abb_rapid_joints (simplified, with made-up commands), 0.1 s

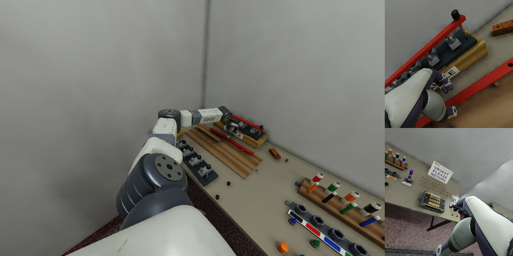R joints -51 83 106 110 96 -107 13, 337 -498 433, 0 0 -100, 100 0 0, 96, tips 15 -12 123, 21 106 124, 4 106 125, -13 107 122, -28 104 102. L joints 50 70 -57 69 71 -47 17, 589 591 53, -3 -3 -100, -96 -29 4, 33, tips 15 -23 124, 24 -71 125, 6 -71 125, -10 -40 66, -21 -39 60. Torso joints 737. Base. Head 67 36. Camera 85 80 608, 32 74 -59, 92 -40 0
T_ROB_R: MoveAbsJ [-50.7,82.9,105.5,109.7,96.0,-106.9,13.5], v10, fine, tool0;
T_ROB_R: g_MoveTo 96.0;
T_ROB_R: Set_thumb [14.9,-12.0,123.1];
T_ROB_R: Set_index [21.1,105.6,124.2];
T_ROB_R: Set_middle [3.9,106.3,125.3];
T_ROB_R: Set_ring [-12.6,106.7,121.6];
T_ROB_R: Set_little [-28.1,104.4,102.2];
T_ROB_L: MoveAbsJ [50.3,70.4,-57.3,69.3,71.4,-46.7,17.1], v10, fine, tool0;
T_ROB_L: g_MoveTo 32.6;
T_ROB_L: Set_thumb [15.0,-23.4,124.0];
T_ROB_L: Set_index [23.7,-71.0,125.1];
T_ROB_L: Set_middle [5.9,-70.9,124.8];
T_ROB_L: Set_ring [-10.2,-40.3,66.4];
T_ROB_L: Set_little [-21.5,-39.2,60.0];
Set_torso [736.9];
Set_base [0.0,0.0,0.0];
Set_head [66.7,36.1];

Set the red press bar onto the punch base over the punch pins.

T_ROB_L: MoveAbsJ [48.9,69.5,-57.6,68.3,70.8,-44.9,17.8], v100, fine, tool0;
T_ROB_L: g_MoveTo 32.9;
T_ROB_L: Set_thumb [15.1,-23.1,124.1];
T_ROB_L: Set_index [23.7,-71.2,125.1];
T_ROB_L: Set_middle [5.8,-71.0,124.8];
T_ROB_L: Set_ring [-10.2,-40.3,66.5];
T_ROB_L: Set_little [-21.2,-39.2,60.1];
Set_base [0.1,0.0,0.0];
Set_head [66.6,36.1];
